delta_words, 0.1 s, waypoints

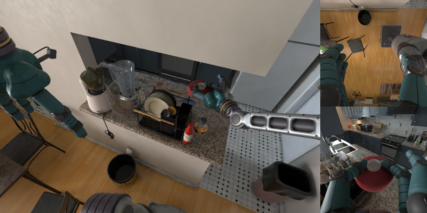R 260 623 725, -28 24 93, 96 0 29, 43, tips 0 -37 231, 37 124 232, 0 35 234, -37 124 232. L -356 399 305, 0 100 0, 91 0 -41, 202, tips 0 120 232, 37 -117 234, 0 -117 234, -37 -117 234. Camera 950, 0 75 67, 100 0 0

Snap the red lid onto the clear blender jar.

R left 52 up 30 near 3 cw 4 close 14t500517495i500500500m500473490r500500500 L right 0 tipaway 0
